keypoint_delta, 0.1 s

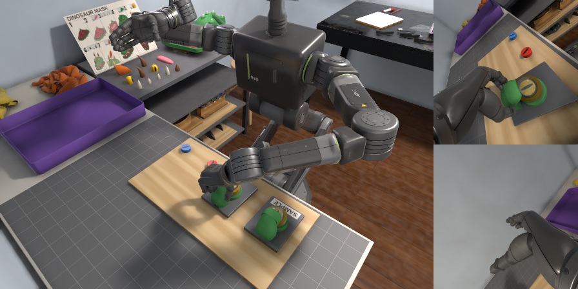R -222 299 760, -4 11 -99, -100 1 4, 96, tips 15 -12 123, 21 106 124, 4 106 125, -13 107 122, -28 104 102. L -8 673 544, 1 100 1, 75 0 -66, 41, tips 15 -15 124, 24 -73 125, 6 -71 125, -10 -43 56, -22 -42 51. Base. Camera 733, -1 67 75, 100 2 0

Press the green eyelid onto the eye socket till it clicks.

R500500500501500501501500501 L500498500489500509512500489t503462488i498519495m499518494r500500500l500500500 B500500500
